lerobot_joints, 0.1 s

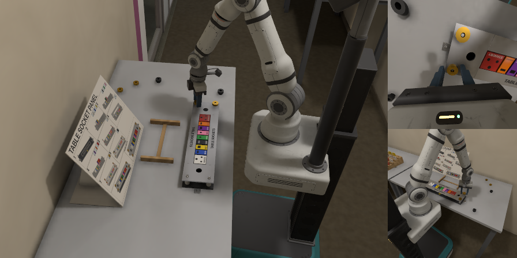R joints 24 24 131 0 25 131, 417 -157 59, 0 0 -100, -43 90 0, 39. Torso joints 480. Base. Camera 179 1176 1145, 14 -72 -68, -98 -20 1
{"j1.pos": 23.7, "j2.pos": 24.2, "j3.pos": 130.7, "j4.pos": -0.2, "j5.pos": 24.9, "j6.pos": 130.8, "grip.pos": 35, "t1.pos": 479.7, "forward.pos": 0.0, "left.pos": 0.0, "turn_left.pos": 0.0}

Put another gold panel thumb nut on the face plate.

{"j1.pos": 23.6, "j2.pos": 23.9, "j3.pos": 130.7, "j4.pos": -0.4, "j5.pos": 25.4, "j6.pos": 131.1, "grip.pos": 35, "t1.pos": 479.7, "forward.pos": 0.2, "left.pos": 0.0, "turn_left.pos": 0.0}
